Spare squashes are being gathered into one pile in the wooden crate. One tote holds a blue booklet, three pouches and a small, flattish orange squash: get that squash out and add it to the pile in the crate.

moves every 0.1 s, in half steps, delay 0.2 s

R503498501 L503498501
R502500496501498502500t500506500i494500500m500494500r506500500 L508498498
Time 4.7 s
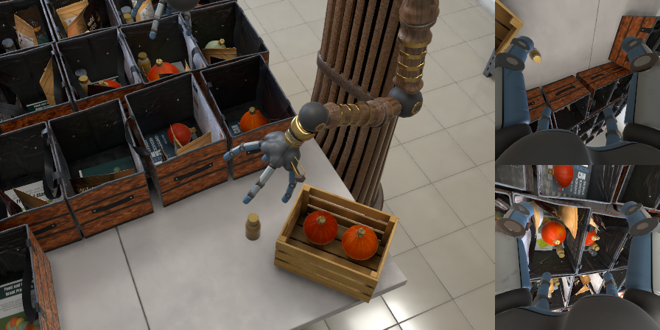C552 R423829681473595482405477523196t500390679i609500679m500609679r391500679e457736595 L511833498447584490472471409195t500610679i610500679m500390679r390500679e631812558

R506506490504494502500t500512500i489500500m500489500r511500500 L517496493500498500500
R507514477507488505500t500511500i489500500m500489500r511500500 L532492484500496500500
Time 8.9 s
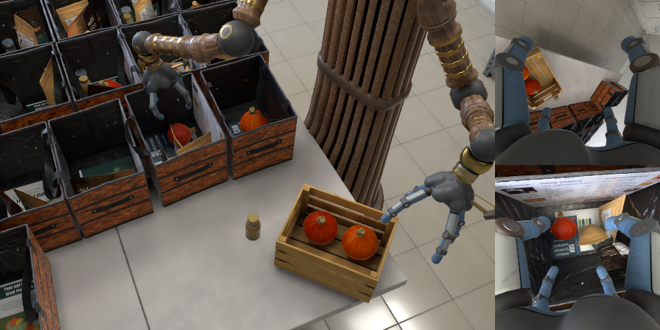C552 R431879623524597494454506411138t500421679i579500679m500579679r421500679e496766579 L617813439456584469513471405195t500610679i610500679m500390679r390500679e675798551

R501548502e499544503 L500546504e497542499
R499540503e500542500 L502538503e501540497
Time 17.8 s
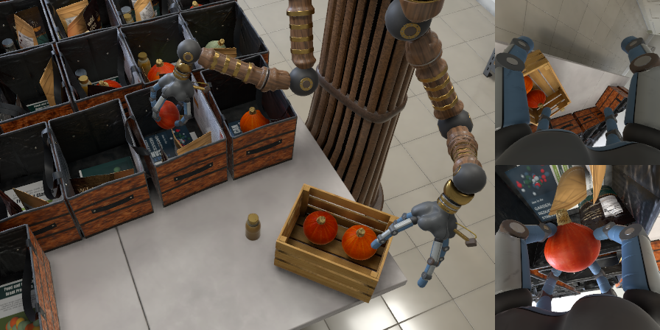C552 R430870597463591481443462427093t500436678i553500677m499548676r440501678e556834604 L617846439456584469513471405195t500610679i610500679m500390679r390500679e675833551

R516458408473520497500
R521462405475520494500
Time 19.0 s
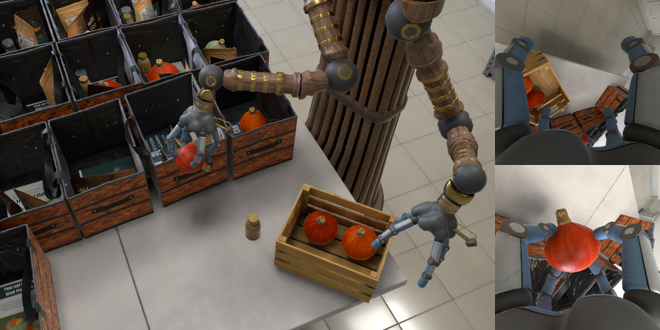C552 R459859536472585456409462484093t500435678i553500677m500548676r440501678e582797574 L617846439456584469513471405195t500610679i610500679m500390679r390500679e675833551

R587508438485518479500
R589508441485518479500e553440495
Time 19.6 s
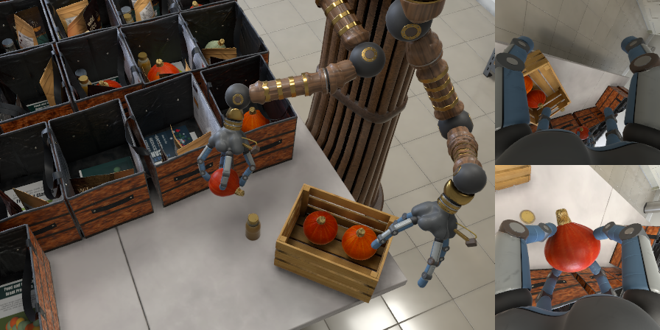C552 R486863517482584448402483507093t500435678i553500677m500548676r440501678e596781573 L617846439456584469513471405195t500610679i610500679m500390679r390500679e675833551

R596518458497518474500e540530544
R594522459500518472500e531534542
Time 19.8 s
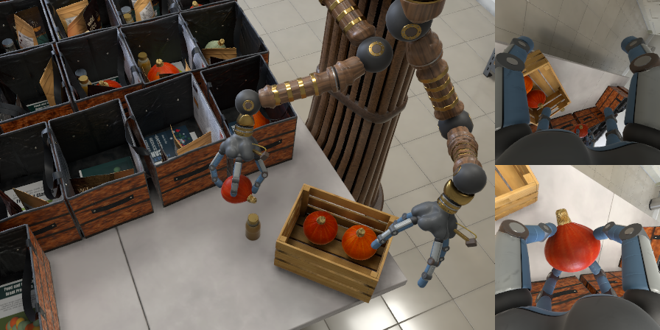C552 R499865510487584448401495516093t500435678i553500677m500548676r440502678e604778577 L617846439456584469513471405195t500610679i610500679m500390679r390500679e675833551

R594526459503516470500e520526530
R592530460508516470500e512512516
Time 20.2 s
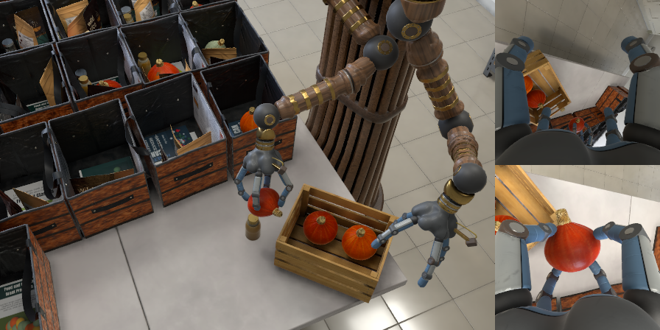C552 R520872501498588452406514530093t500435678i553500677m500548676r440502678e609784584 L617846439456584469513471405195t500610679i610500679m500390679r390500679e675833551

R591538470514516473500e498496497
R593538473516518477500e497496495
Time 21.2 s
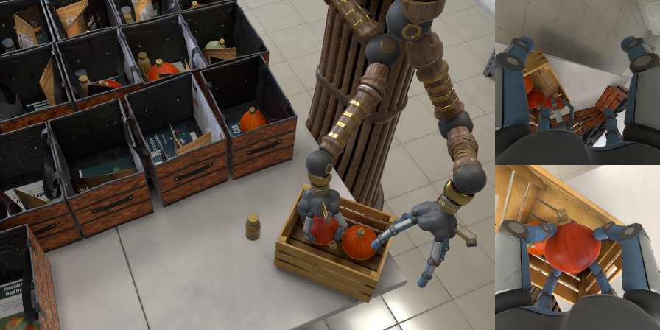C552 R568897490509597479424521562093t500435678i553500677m500548676r440502678e611783585 L617846439456584469513471405195t500610679i610500679m500390679r390500679e675833551

R522558499492496518500
R512556497490494519500
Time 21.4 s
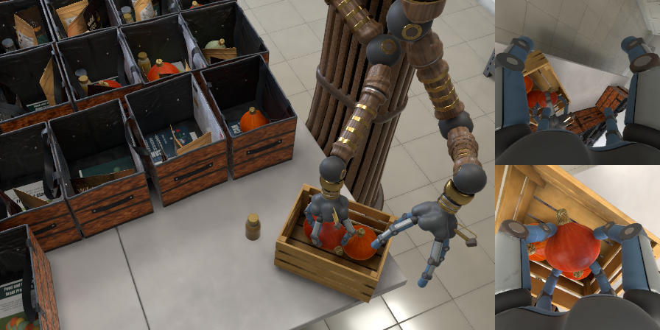C552 R574906490500597478422514561093t500435678i553499677m500548676r440502678e612789590 L617846439456584469513471405195t500610679i610500679m500390679r390500679e675833551

R508556498490494519500
R507554496490492519500
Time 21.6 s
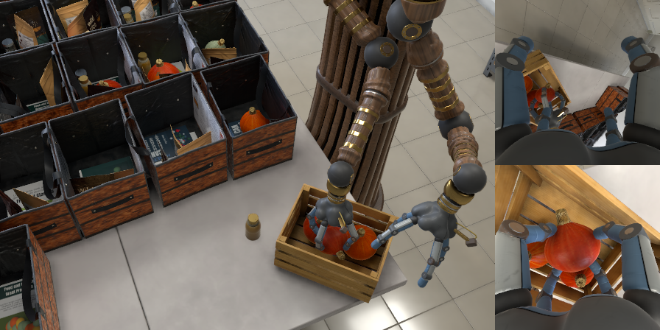C552 R575911489496597476421511560093t500435678i553499677m500548676r440502678e612791591 L617846439456584469513471405195t500610679i610500679m500390679r390500679e675833551

R504554495489492518500
R500550496489492518500
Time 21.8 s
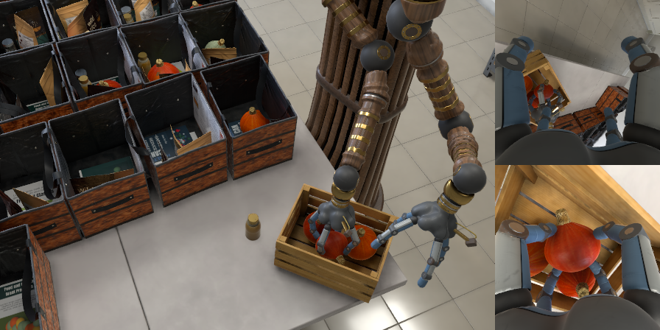C552 R575917488489595472419507558093t500435678i553499677m500548676r440502678e610797594 L617846439456584469513471405195t500610679i610500679m500390679r390500679e675833551

R495546496491494517500
R495536496492494514500
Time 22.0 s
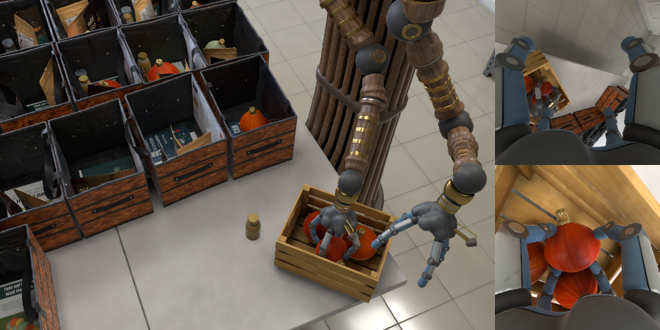C552 R576925487482593468416502555093t500435678i553499677m500548676r440502678e606805597 L617846439456584469513471405195t500610679i610500679m500390679r390500679e675833551

R495526499493494508500
R497514502496496505500
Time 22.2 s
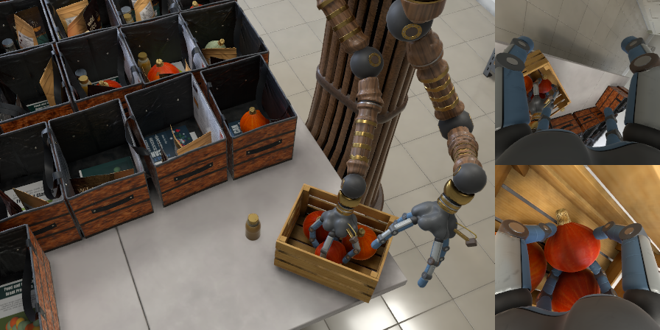C552 R576930486477591465415499553093t500435678i553499677m500548676r440502678e602809598 L617846439456584469513471405195t500610679i610500679m500390679r390500679e675833551

hold
R498496501
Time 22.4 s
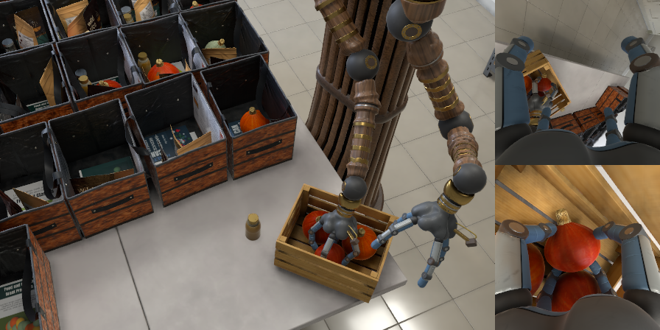C552 R575931486476590464415498552093t500435678i553499677m500548676r440502678e601810598 L617846439456584469513471405195t500610679i610500679m500390679r390500679e675833551

Re497494490
Ri463493485m506484495
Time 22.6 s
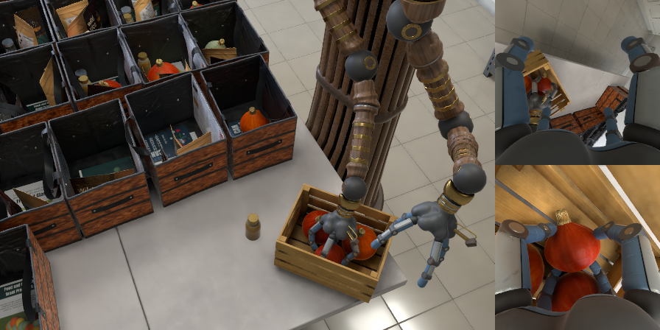C552 R575932486476590463415498552093t500435678i553499677m500548676r440502678e600811599 L617846439456584469513471405195t500610679i610500679m500390679r390500679e675833551

hold
R500496504
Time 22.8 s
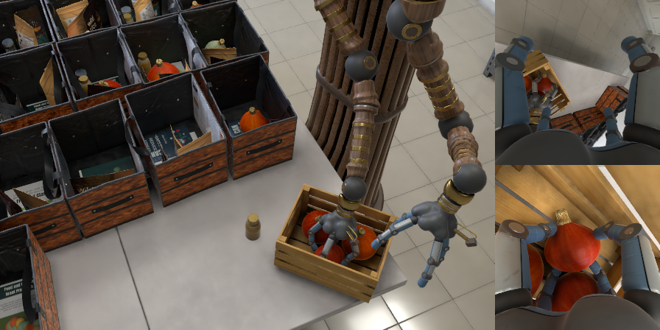C552 R575932486476590463414498552093t500435678i553499677m500548676r440502678e600810598 L617846439456584469513471405195t500610679i610500679m500390679r390500679e675832551

R500498504t500517497i481496495m503492498r522493495
Rt500501500i499500500m500499500r501500500
R499496503t500499500i501500500m500501500r499500500
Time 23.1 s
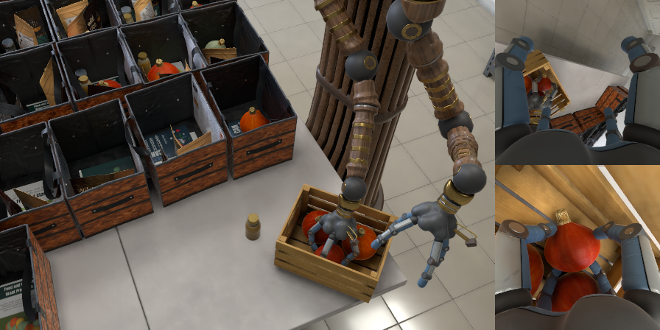C552 R575932486476590463414498552093t500435678i553499677m500548676r440502678e600810598 L617846439456584469513471405195t500610679i610500679m500390679r390500679e675832551

Rt500499500i501500500m500501500r499499500
Rt500499500i501500500m500502500r499499500
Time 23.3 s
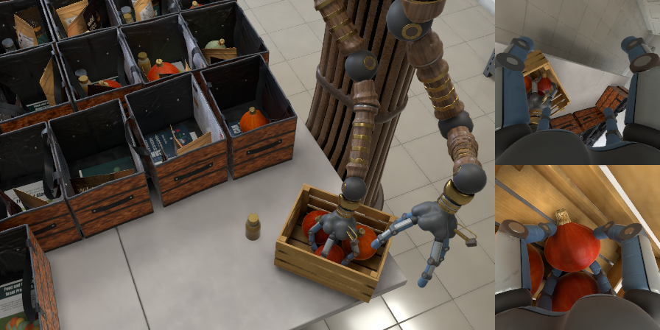C552 R575932486476590463414498552095t500434679i555499678m500548676r439502678e600810598 L617846439456584469513471405195t500610679i610500679m500390679r390500679e675832551

Rt500498500i502500500m500503500r498500500
Rt500495500i512500500m500513501r493499500
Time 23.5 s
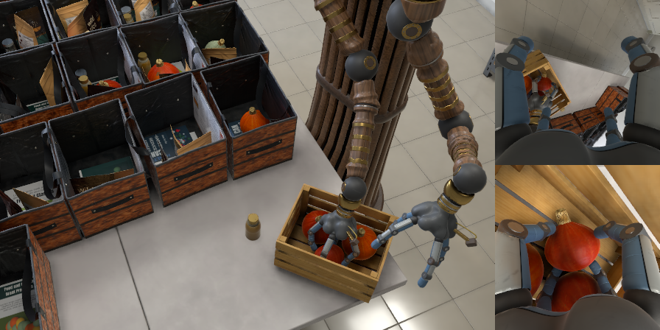C552 R575932486476590463415498552097t500433679i556499678m500549676r438502678e600810598 L617846439456584469513471405195t500610679i610500679m500390679r390500679e675832551

Rt500497500i515501500m500517502
Rt500499500i510501500
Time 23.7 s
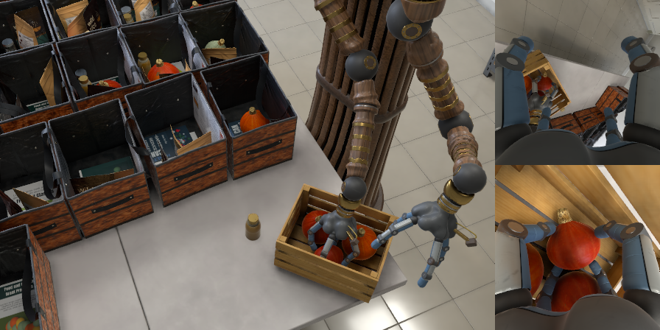C552 R575932486476590463414498552100t500432679i557499678m500551676r437502678e600810598 L617846439456584469513471405195t500610679i610500679m500390679r390500679e675832551

Rt500502500m500508501
R500492504t500497501i505500501m500508501r494499501
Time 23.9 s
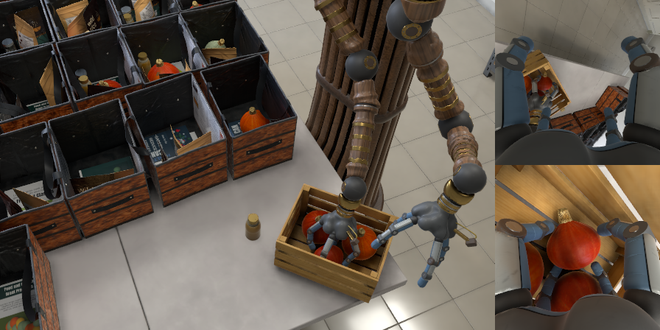C552 R575932486476590463414498552114t500429679i568500678m500563678r432501678e600810598 L617846439456584469513471405195t500610679i610500679m500390679r390500679e675832551

R502486508504498500500t500497501m500507501
R506474510506496499500t500497500
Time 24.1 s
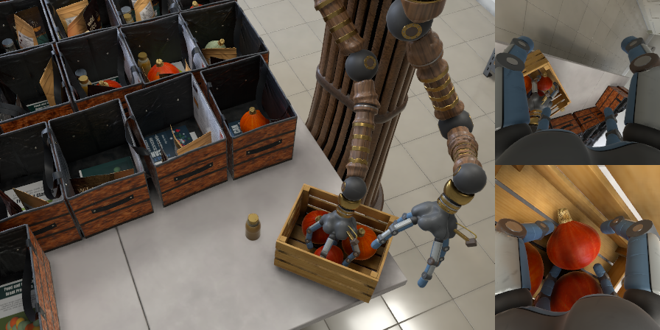C552 R575932486476590463414498552118t500430679i569500678m500567678r431501678e601810598 L617846439456584469513471405195t500610679i610500679m500390679r390500679e675832551

R511460515511494498500
R516450519514492496500
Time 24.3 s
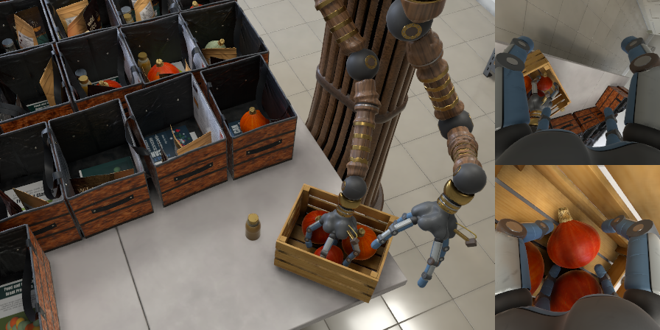C552 R575930487477591465414497551126t500427679i573500679m500572679r427500679e603808599 L617846439456584469513471405195t500610679i610500679m500390679r390500679e675832551

R518442519519492496500e533454485
R520434514522492494500t500494500i506500500m500506500r494500500
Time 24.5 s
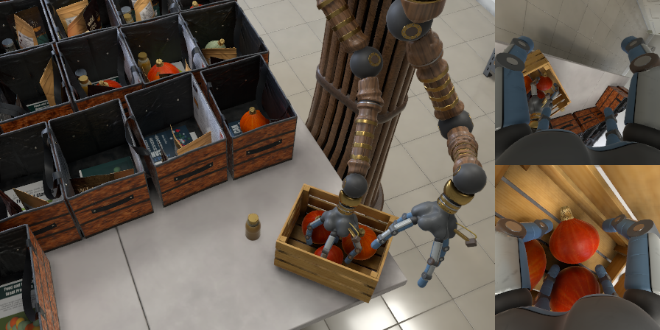C552 R577927488478592467413497549127t500427679i573500679m500573679r427500679e605807599 L617846439456584469513471405195t500610679i610500679m500390679r390500679e675832551

R521426504524492490500t500492500i508500500m500508500r492500500
R514426492522492490500t500494500
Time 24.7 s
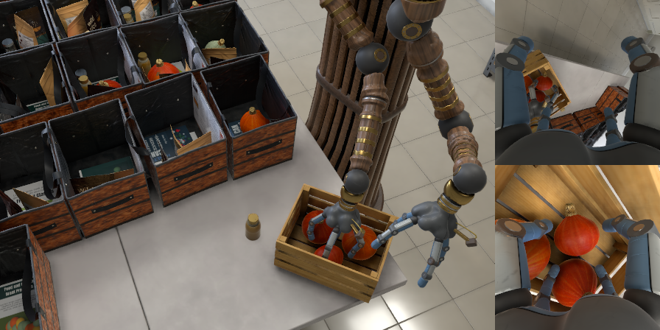C552 R579919491481595474411495545128t500426679i574500679m500573679r426500679e611799597 L617846439456584469513471405195t500610679i610500679m500390679r390500679e675833551

R508428482517494490500
R498432476510498489500t500496500i504500500m500505500r496500500e491452457
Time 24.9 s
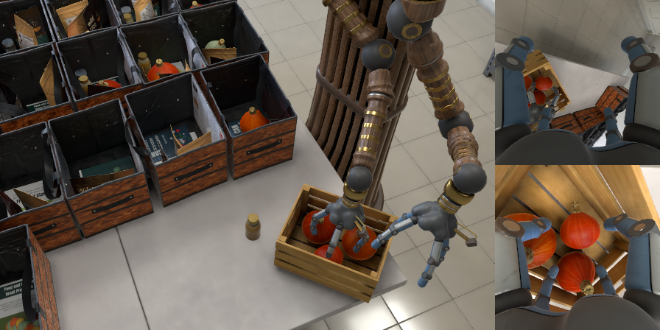C552 R582912491486597481409494541139t500420679i579500679m500579679r421500679e612793593 L617846439456584468513471405195t500610679i610500679m500390679r390500679e675833551

R491434473501498490500t500491500i509500500m500510500r491500500e497456467
R484430472494498490500t500486500i514500500m500514500r486500500
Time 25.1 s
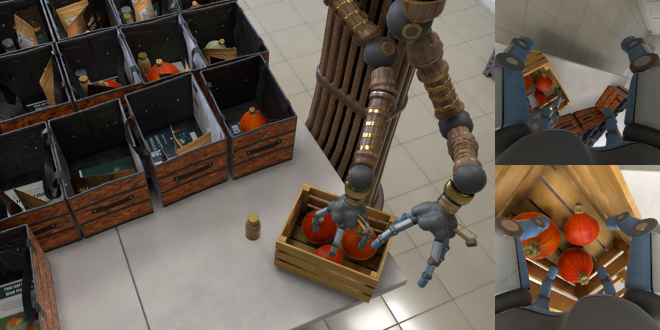C552 R582906489488598485408495539142t500419679i581500679m500580679r419500679e611791591 L617846439456584468513471405195t500610679i610500679m500390679r390500679e675833551

R478422471489496490500t500485500i517500499m500516499r483500499e506480494
R476424470489498493500t500486500i518500499m500517499r483500499e503496501
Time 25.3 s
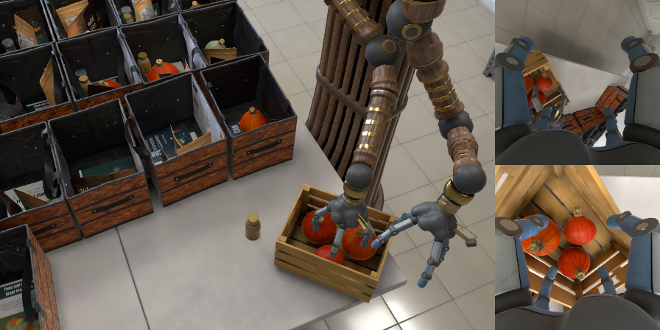C552 R581897485493599485408500538155t500413679i587500679m500587680r413500680e612783587 L617846439456584469513471405195t500610679i610500679m500390679r390500679e675833551

R479436473488498495500t500488500i515500499m500515499r485500499e499502498
R484452477491498496500t500492500i509500500m500509500e496502498
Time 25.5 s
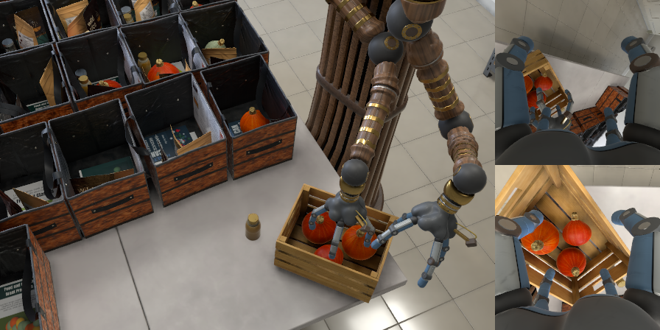C552 R579889481497598481407505537176t500402679i598500679m500598679r402500679e613783587 L617846439456584469513471405195t500610679i610500679m500390679r390500679e675833551

R489470485494500497500t500493499e494500494
R493484492496500498500t500497500e494498494
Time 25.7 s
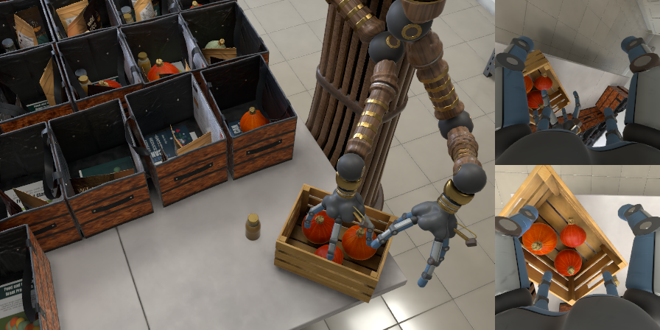C552 R577882478499597477407508536195t500394679i608500678m500608678r392500679e613783587 L617846439456584469513471405195t500610679i610500679m500390679r390500679e675833551

Rt500499500
hold
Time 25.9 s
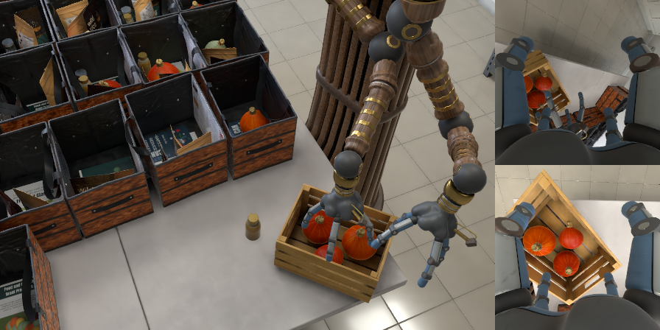C552 R576880476501597476407510536196t500390679i610500679m500610679r390500678e613782587 L617846439456584469513471405195t500610679i610500679m500390679r390500679e675833551

R500498504
hold
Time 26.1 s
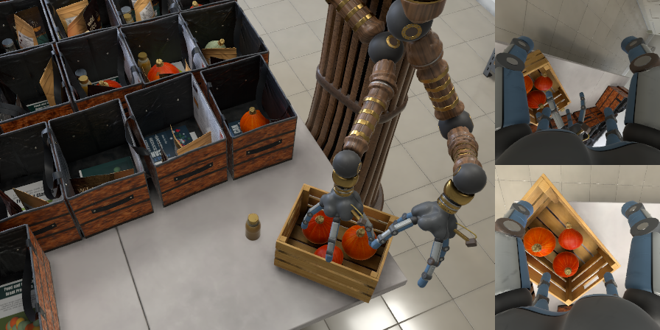C552 R576879476501597475407510536196t500390679i610500679m500610679r390500678e613782587 L617846439456584469513471405195t500610679i610500679m500390679r390500679e675833551

hold
hold
